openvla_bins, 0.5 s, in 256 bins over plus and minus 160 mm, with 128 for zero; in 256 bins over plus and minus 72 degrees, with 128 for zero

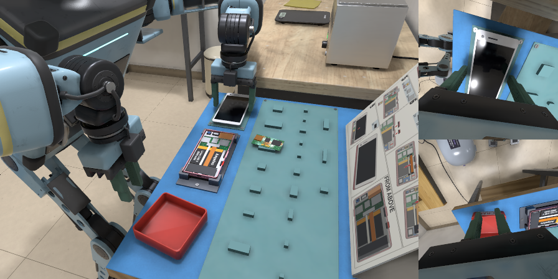R -142 86 553, 13 80 58, 31 -59 75, 29. L 67 -100 859, 3 79 61, 95 16 -26, 89. Base. Camera 468, -4 -79 -61

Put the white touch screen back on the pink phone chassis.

128 128 128 128 128 128 68 128 130 129 128 128 128 161 128 128 128
